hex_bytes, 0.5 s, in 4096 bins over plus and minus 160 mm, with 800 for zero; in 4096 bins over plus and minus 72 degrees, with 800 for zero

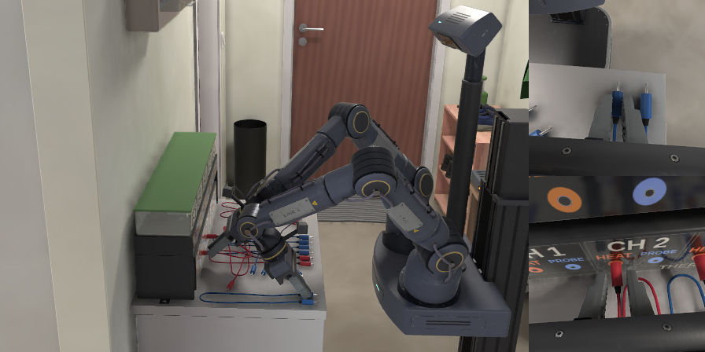R -124 812 1586, -70 71 2, 3 0 100, 21. L 111 842 1430, 58 82 -2, -4 0 -100, 11. Base. Camera 858, 1 36 93, 100 -1 0

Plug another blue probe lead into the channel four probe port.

7A88556079397E46C5CEA8977876188F57FB69AFF17FC7FF800
